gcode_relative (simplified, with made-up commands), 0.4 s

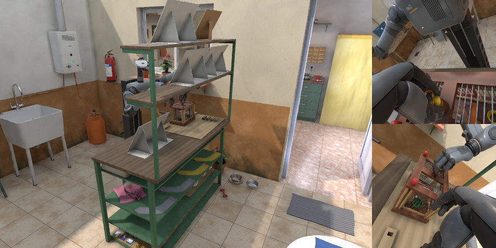R 467 -80 1174, 0 -1 -100, 21 98 -1, 70, tips 16 3 124, 27 90 125, 6 90 125, -13 40 66. L 471 172 1144, -1 0 -100, 69 73 -1, 15, tips 17 -30 123, 25 -63 124, 6 -61 124, -14 -43 56. Base. Camera 1816 -1952 1857, -49 80 -36, 85 52 0

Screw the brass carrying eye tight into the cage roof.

T2 G91 G1 X0.9 Y0.2 Z-0.3 A-0.4 B0.0 C-44.8 S0.6
